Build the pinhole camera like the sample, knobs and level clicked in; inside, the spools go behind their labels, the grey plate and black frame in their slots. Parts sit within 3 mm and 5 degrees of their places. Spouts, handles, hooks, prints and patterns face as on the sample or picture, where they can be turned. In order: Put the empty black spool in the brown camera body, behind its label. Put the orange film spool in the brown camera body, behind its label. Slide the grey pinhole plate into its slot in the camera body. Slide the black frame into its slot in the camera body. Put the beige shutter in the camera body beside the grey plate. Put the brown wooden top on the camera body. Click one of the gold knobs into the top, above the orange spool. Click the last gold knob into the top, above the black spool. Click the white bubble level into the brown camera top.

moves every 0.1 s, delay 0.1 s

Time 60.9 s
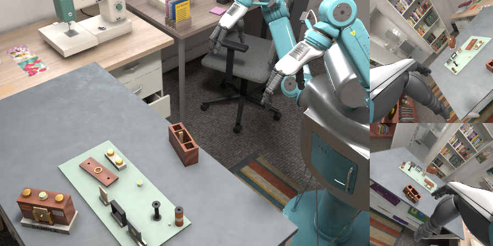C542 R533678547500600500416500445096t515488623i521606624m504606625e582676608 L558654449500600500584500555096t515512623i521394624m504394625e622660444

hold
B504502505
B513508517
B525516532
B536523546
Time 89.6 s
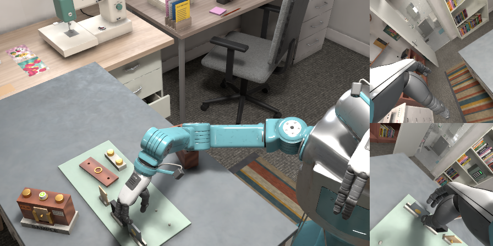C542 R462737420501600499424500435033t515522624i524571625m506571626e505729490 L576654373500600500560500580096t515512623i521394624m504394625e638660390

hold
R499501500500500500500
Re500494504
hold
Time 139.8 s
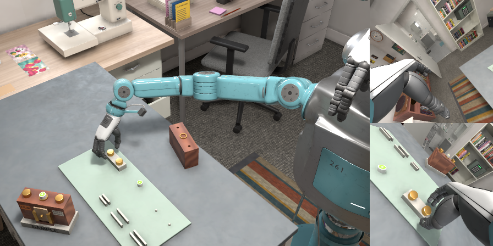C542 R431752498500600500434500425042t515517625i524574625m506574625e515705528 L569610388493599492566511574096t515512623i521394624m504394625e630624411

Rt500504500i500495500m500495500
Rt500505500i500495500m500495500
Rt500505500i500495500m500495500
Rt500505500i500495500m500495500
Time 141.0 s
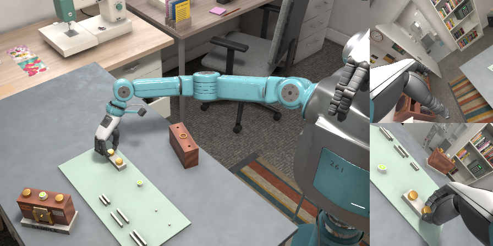C542 R431752498500600500434500425017t516529625i524561625m506560625e515705528 L569610388493599492566511574096t515512623i521394624m504394625e630624411

hold
Ri497485495m499486494
hold
hold
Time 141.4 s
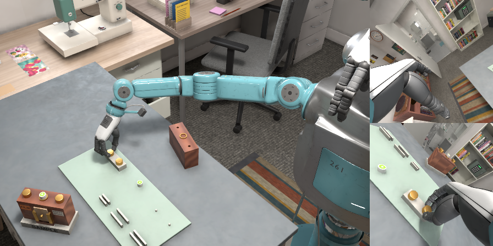C542 R431752498500600500434500425015t516531624i524562625m505560625e515705528 L569610388493599492566511574096t515512623i521394624m504394625e630624411

hold
R500493500
R501485501
R508480501500499501500
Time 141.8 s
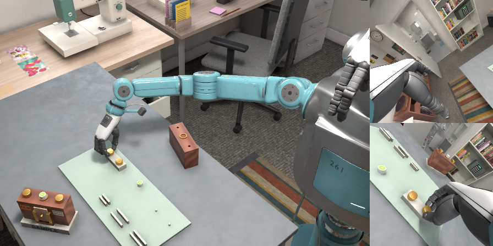C542 R431749498500600500434500425015t516531624i523562626m505560625e515704528 L569610388493599492566511574096t515512623i521394624m504394625e630624411

R516478500500498501500e512475528
R521479497500497500500e513455530
R522484494499496500500t501526490i498484494e511436521
R522491496e510438512
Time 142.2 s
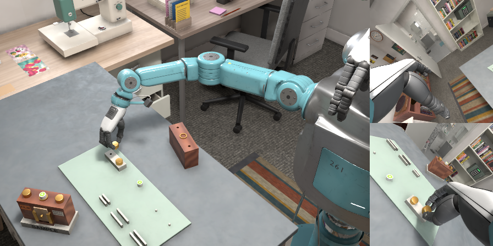C542 R439741497499600500437500422015t516531624i524562626m505560625e520687539 L569610388493599492566511574096t515512623i521394624m504394625e630624411

R521495500500499499500e511454507
R521495501499499499500
R524494499499497500500
R534492497500496500500
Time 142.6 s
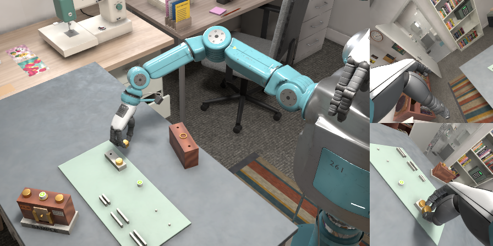C542 R448739496499600500439499421015t515531624i524561625m505560625e525671542 L569610388493599492566511574096t515512623i521394624m504394625e630624411

R546490497500495500500
R552488497499495500500
R552488496499494499500e533477516
R551489496500494499500
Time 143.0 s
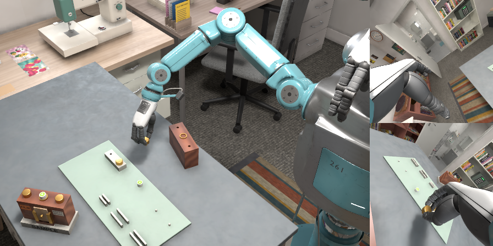C542 R469734495499600499445498417015t515531624i524561625m505560625e538658548 L569610388493599492566511574096t515512623i521394624m504394625e630624411

R551489495500494499500
R552490495500494500500
R550492495500494500500e535491512
R543497496500495499500e529496511
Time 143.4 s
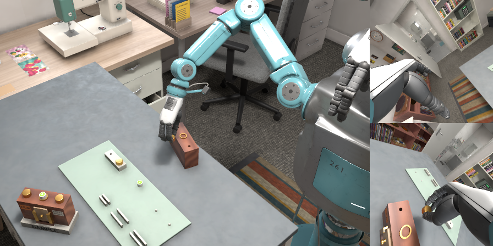C542 R490730493498600499452498412015t515531624i524561625m505560625e552651554 L569610388493599492566511574096t515512623i521394624m504394625e630624411

R533502497499496499500e520498507
R519505498
R507505499
hold
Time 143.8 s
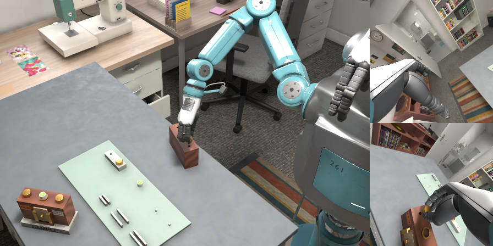C542 R500732493499600498455498411015t515531624i524561625m505560625e558650555 L569610388493599492566511574096t515512623i521394624m504394625e630624411

R500501500
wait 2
R500501500501500500500
hold
R500504499
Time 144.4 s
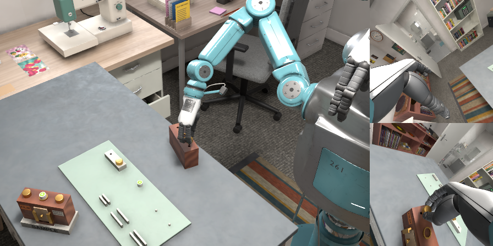C542 R500732493499600499455499411015t515531624i524561625m505560625e557650555 L569610388493599492566511574096t515512623i521394624m504394625e630624411

R500506499
R500509500
R500510501
R500510500
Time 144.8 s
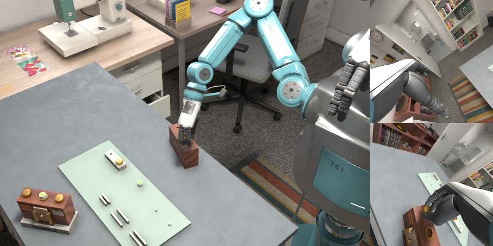C542 R500735493499600499455499411015t515531624i524561625m505560625e556651555 L569610388493599492566511574096t515512623i521394624m504394625e630624411

R500509500
R500509500
R500510500
R500513500
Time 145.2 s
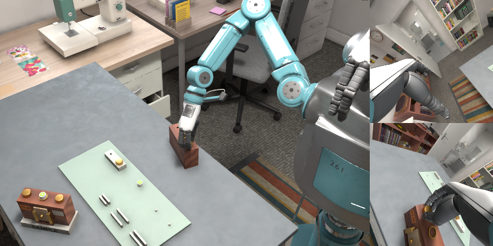C542 R500738493499600499455498411015t515531624i524561625m505560625e554652555 L570610388492599492566511574096t515512623i521394624m504394625e630624411

R500515501t503528489i497486495m500487494
R500515501
R500514501501499499500
hold
